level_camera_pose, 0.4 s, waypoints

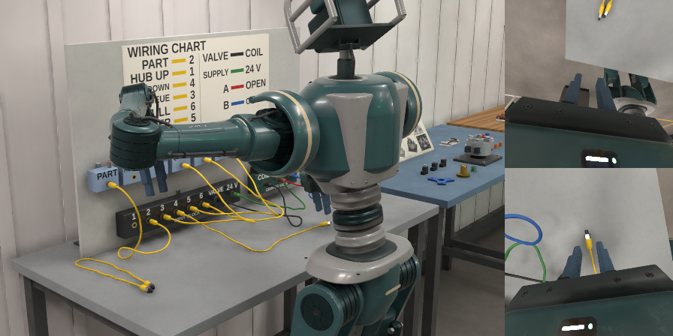R 211 663 1986, 21 97 15, 60 0 -80, 28. L -220 445 1480, 19 97 -17, 68 -1 74, 28. Base. Camera 723, 0 26 97, 100 1 0
R553666747521597515560500420028 L445611620519597483568499574028 B500500500

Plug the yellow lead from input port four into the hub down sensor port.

R553677747521597515558500419028 L445611620520597483568500574028
